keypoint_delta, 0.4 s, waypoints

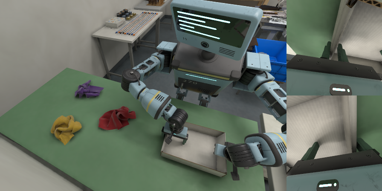R 133 737 338, 1 100 0, -94 1 35, 106. L 361 717 254, 15 91 38, -94 1 35, 22. Base. Camera 751, -4 73 68, 100 5 0

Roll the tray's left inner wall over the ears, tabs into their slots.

R503512498496505505488494508 L505503498514500495489500505 B500500500
